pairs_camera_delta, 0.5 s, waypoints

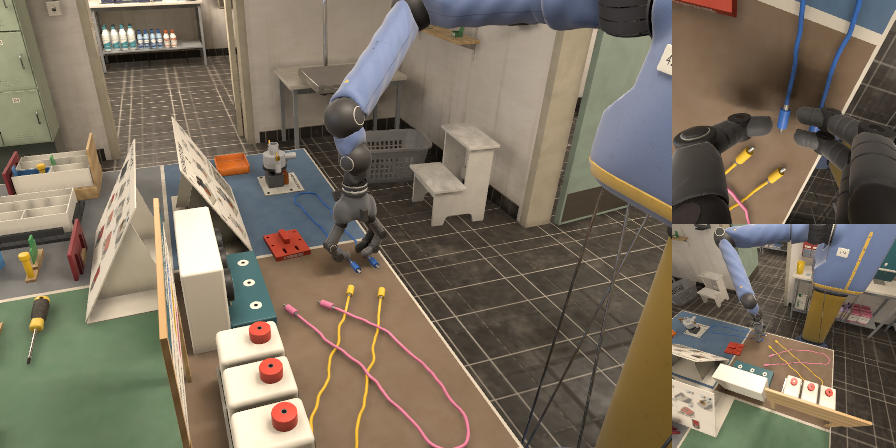R 46 81 1330, 1 87 49, 86 -26 44, 26, tips 0 -25 158, 15 23 160, -15 23 160. Base. Camera 764, 0 -87 -49

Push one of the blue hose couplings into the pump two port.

position x=-5 y=+24 z=+14 rotation rx=-0.1 ry=-0.1 rz=+0.1 grip=-2 thumb thumb_x=+0 thumb_y=+1 thumb_z=+1 index index_x=+0 index_y=-1 index_z=+1 middle middle_x=+0 middle_y=-1 middle_z=+1 | base forward=+0 left=+0 turn_left=+0.0
